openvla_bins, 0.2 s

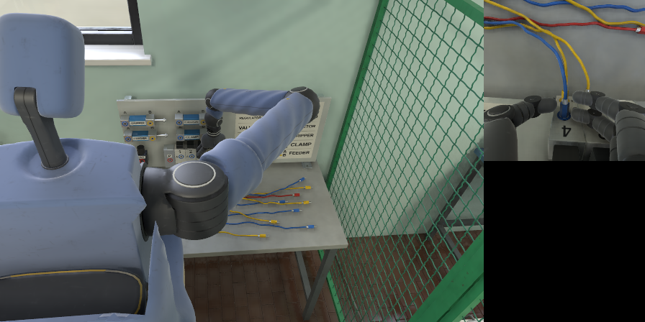R -135 -7 1730, -6 65 76, -99 4 -12, 23, tips 0 -23 158, 15 22 160, -15 22 160. Base. Camera 1289, 5 -74 -68

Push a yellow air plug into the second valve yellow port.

129 127 121 128 128 128 38 128 128 128 128 128 128 128 128 128 128 128 128
